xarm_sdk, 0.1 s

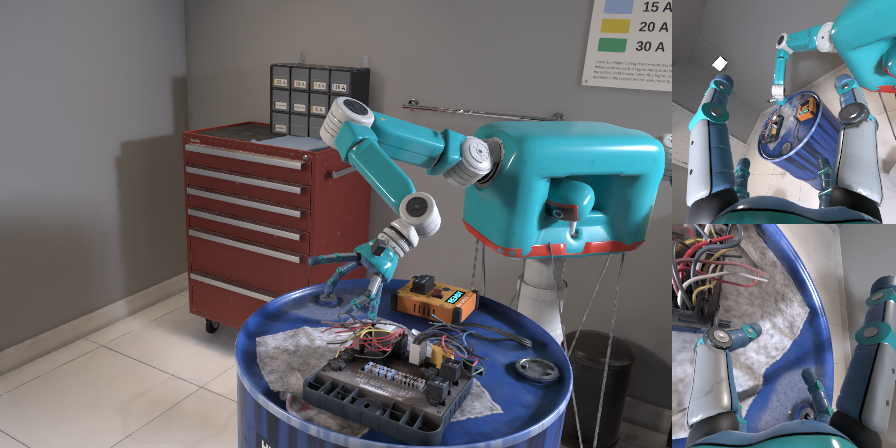R 340 -655 937, 13 -73 -67, -98 -20 2, 66, tips 0 -40 123, 97 0 108, 0 40 123, -94 0 111. L 424 37 1200, -38 -92 -10, -92 38 4, 126, tips 0 73 123, 73 0 123, 0 -73 123, -73 0 123. Camera 1312 -923 1397, -92 24 -30, 24 97 4
right.set_servo_cartesian([340.4, -654.8, 936.5, 178.5, -47.8, -77.6])
right.set_gripper_position(447)
right.move_thumb(0.0, -40.1, 123.2)
right.move_index(96.8, 0.0, 107.8)
right.move_middle(0.0, 39.6, 123.3)
right.move_ring(-93.8, 0.0, 110.8)
left.set_servo_cartesian([423.7, 36.9, 1200.3, 157.5, -83.6, -90.0])
left.set_gripper_position(850)
left.move_thumb(0.0, 72.7, 123.1)
left.move_index(72.8, 0.0, 123.1)
left.move_middle(0.0, -72.8, 123.1)
left.move_ring(-72.8, 0.0, 123.1)

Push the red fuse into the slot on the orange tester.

right.set_servo_cartesian([335.0, -644.5, 935.2, 178.3, -47.9, -77.6])
right.set_gripper_position(445)
right.move_thumb(0.0, -40.2, 123.1)
right.move_index(96.7, 0.0, 107.9)
right.move_middle(0.0, 39.3, 123.3)
right.move_ring(-98.0, 0.0, 106.6)
left.set_servo_cartesian([423.8, 36.8, 1200.2, 157.9, -83.6, -90.4])
